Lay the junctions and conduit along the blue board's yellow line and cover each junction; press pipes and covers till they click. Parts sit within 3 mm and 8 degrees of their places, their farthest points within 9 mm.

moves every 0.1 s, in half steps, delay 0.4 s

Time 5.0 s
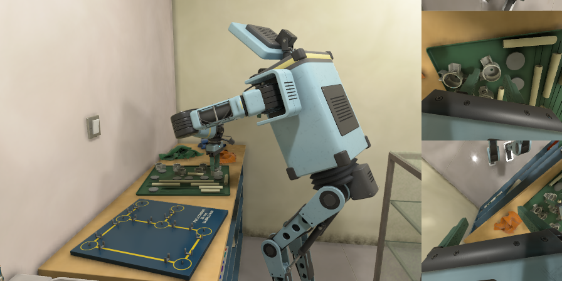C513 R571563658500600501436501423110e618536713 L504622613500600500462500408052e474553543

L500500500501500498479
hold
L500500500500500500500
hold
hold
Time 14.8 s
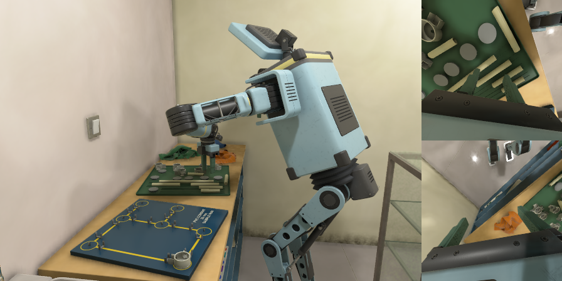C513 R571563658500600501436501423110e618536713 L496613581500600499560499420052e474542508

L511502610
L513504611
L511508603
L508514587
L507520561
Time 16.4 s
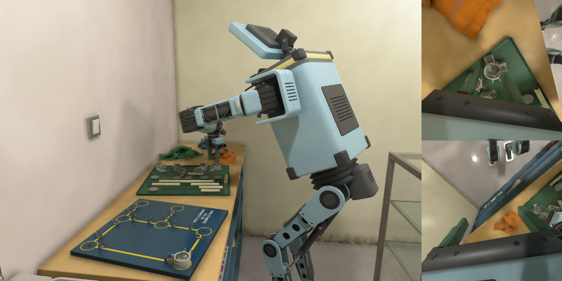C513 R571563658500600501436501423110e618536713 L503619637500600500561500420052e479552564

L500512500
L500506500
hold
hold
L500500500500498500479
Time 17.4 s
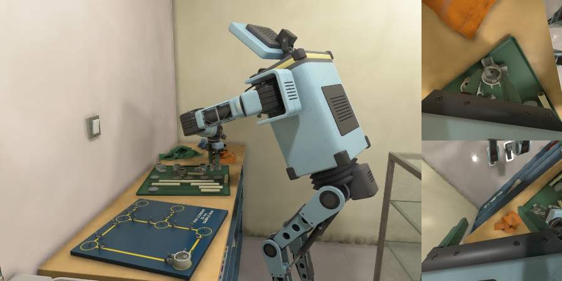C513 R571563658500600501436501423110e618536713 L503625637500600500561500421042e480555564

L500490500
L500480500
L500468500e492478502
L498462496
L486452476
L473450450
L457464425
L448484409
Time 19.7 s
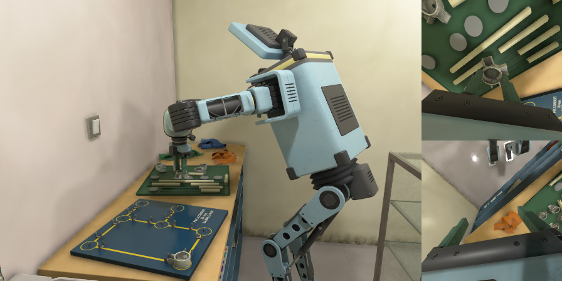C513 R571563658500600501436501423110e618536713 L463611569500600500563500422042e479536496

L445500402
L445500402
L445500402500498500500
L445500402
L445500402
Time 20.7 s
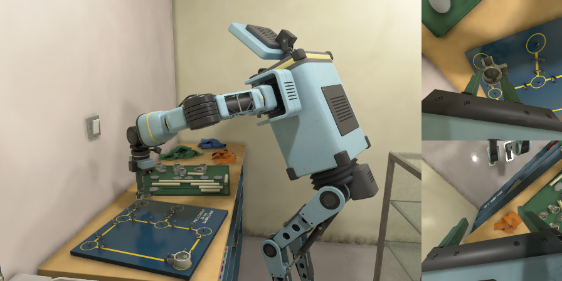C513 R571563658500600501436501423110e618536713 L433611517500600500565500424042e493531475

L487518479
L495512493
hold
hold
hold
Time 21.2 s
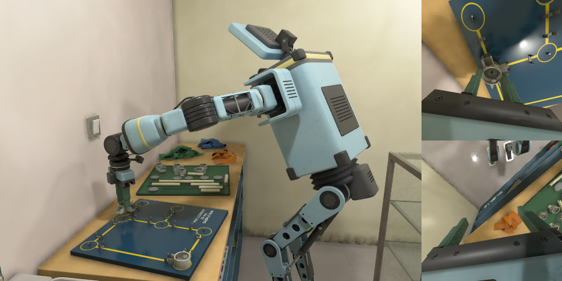C513 R571563658500600501436501423110e618536713 L421614497500600500566500425042e491532477

L498508499500498500500
L499516497500496500500
L499522497
L500522500
L499518502
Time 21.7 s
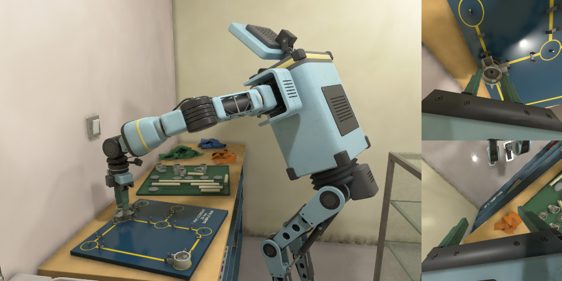C513 R571563658500600501436501423110e618536713 L420616496500600500566500425042e491533478

L500512500
L500506500
hold
hold
L500500500500500500510
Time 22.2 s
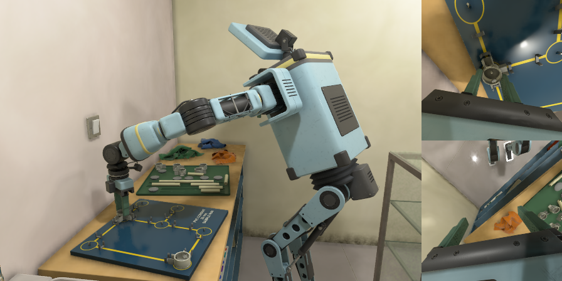C513 R571563658500600501436501423110e618536713 L420621495500600500567500426042e489535480

hold
hold
hold
L500492500
L500480500
L502470513500498500500
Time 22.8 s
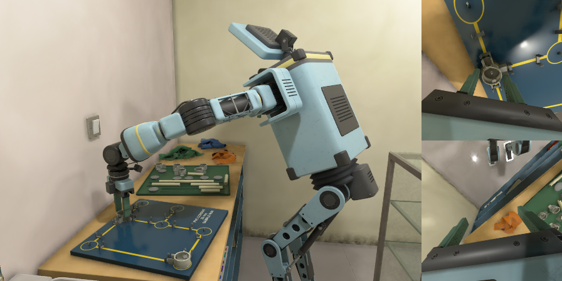C513 R571563658500600501436501423110e618536713 L420622495500600500567500426052e489535480

L508464539500492500500
L515470571500486500500
L520482594500482500500
L521494604500478500500
L521498609500476500500
L523500610500476500500
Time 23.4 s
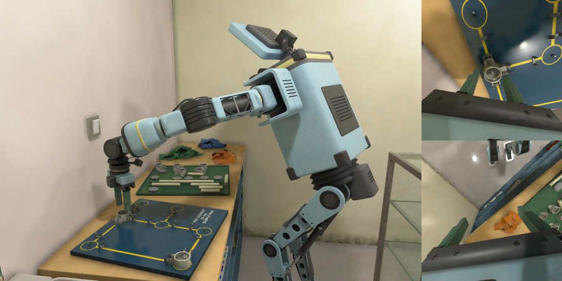C513 R571563658500600501436501423110e618536713 L421617497500600500568500427052e490533478

L524502608500476500500
L523500610500474500500
L523500610500472500500e468510548
L523500610500472500500
L523500610502472501500
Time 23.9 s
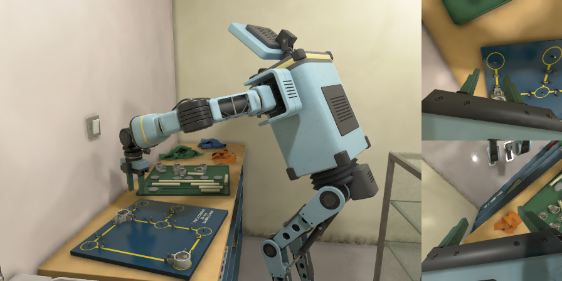C513 R571563658500600501436501423110e618536713 L427613526500600500582500442052e487535483

L524502608502472501500
L524502608500472500500
L523500610500470500500
L523500610499470502500
L523500610499472502500
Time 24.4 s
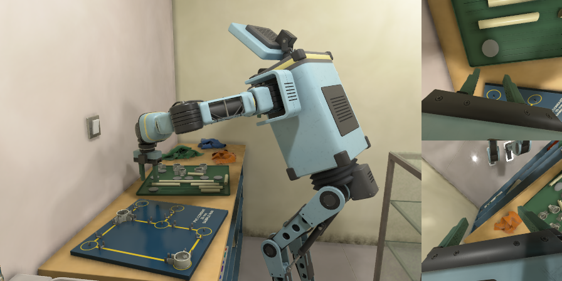C513 R571563658500600501436501423110e618536713 L434613556500600500594500465052e479538496

L523500610500472500500
L523500610502472501500
L524500608502474501500e493504590
L524500608500474500500e499504596
L523500610500476500500
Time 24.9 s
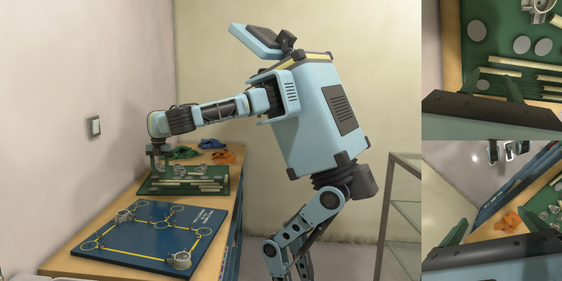C513 R571563658500600501436501423110e618536713 L441613585500600499600500491052e472544516

L524502608500478500500
L524504608501478503500
L522510600501480503500
L520516587500482500500
L514520561500488500500
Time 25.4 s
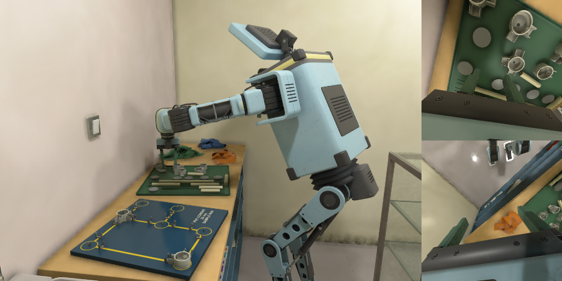C513 R571563658500600501436501423110e618536713 L447613614501600500599499515052e472546542

L507524532502494501500
L500518512502496501500
L498508503
hold
L502500501
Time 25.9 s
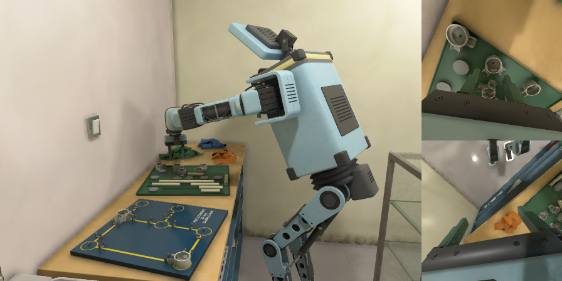C513 R571563658500600501436501423110e618536713 L453616638501600499595499532052e479549567

hold
L498504499
L496512500
L496518500
L498522499
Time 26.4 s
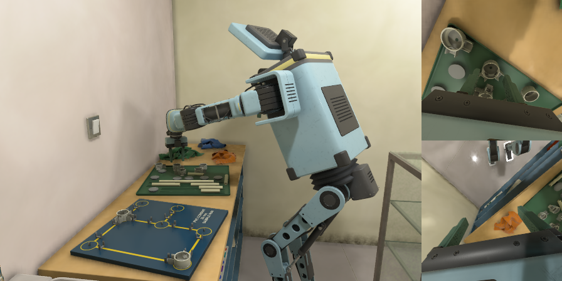C513 R571563658500600501436501423110e618536713 L453619640500600500594500534052e480550569

L500520500
L500516500
L500510500
L500504500
hold
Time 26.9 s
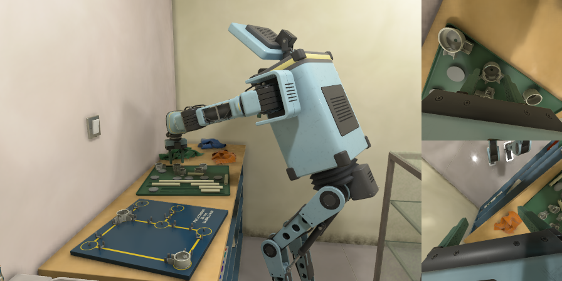C513 R571563658500600501436501423110e618536713 L453622640500600500594500534052e481551570

L500498500499500502479
hold
L500500500500500500500
hold
hold
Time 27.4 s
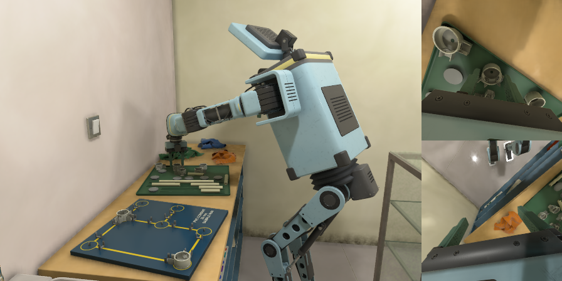C513 R571563658500600501436501423110e618536713 L453624640500600500594500533052e482553570

hold
L500490500
L500480500
L499468502
L500462496500502500500
L506452473500508500500
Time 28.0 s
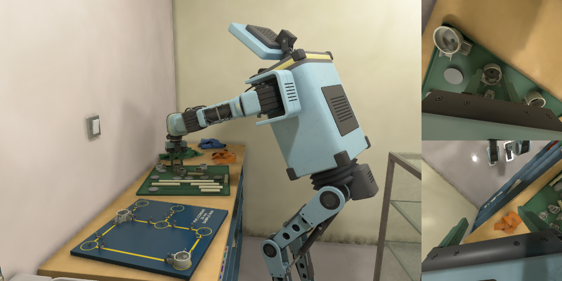C513 R571563658500600501436501423110e618536713 L453624640500600500594500534042e482553570

L513452445500516500500
L520466417501522498500
L525484399499526497500
L527496391499528497500
L528500390498530499500
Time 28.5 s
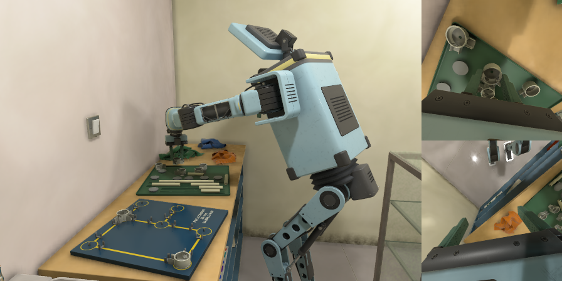C513 R571563658500600500436501423110e618536713 L453614636499600500596501529042e478548566

L526502389498530499500
L526500389499532497500
L526502389499534497500
L528502390498534499500
L528500390498534499500
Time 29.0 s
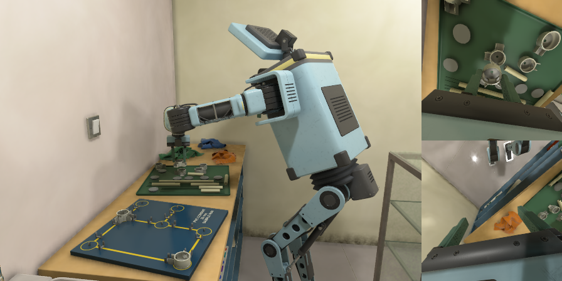C513 R571563658500600500436501423110e618536713 L460611609499600500600501505042e471546536

L527500391499534497500e532472399
L527500391499536497500e539470403
L526500393500536500500e548470403
L527502391500536500500
L527500391499536497500
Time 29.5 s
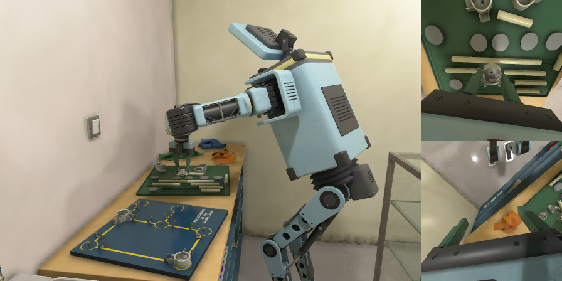C513 R571563658500600500436501423110e618536713 L467611580500600500597500474042e475542507

L525500390499536497500
L525498390498534499500
L527498391500534500500
L527500391500536500500e588456435
L527500391498536499500e590458443
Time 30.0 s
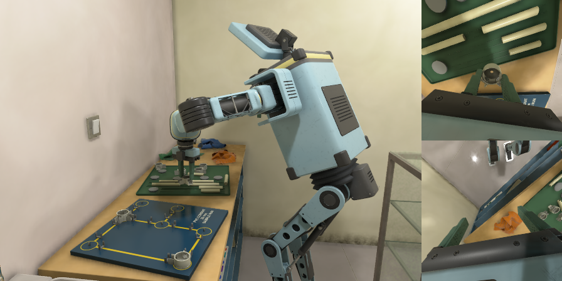C513 R571563658500600500436501423110e618536713 L474611550500600500582500443042e488534481

L527500391498534499500e592456451
L526498393501532498500
L527500391501532498500
L527500391498532499500
L527500391498532499500e577460486
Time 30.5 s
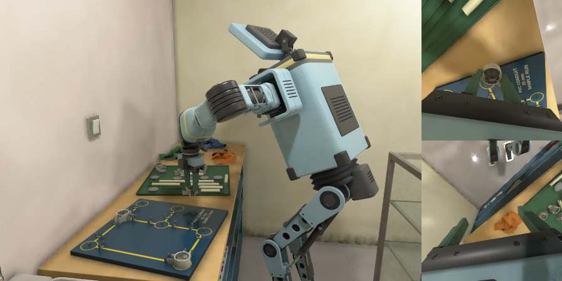C513 R571563658500600501436501423110e618536713 L480611521500600500560500420042e511522462

L527500391500530500500e574468491
L528504394500528500500e562472496
L523510407498524499500e542480499
L519516426499518497500e526492499
L511522451501512498500
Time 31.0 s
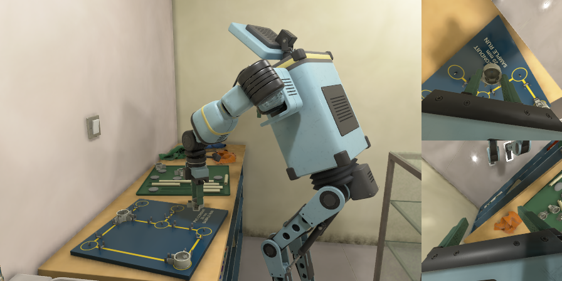C513 R571563658500600501436501423110e618536713 L487611495500600500537500407042e533509455

L505520475500508500500
L502512492
hold
hold
L501510503500496500500
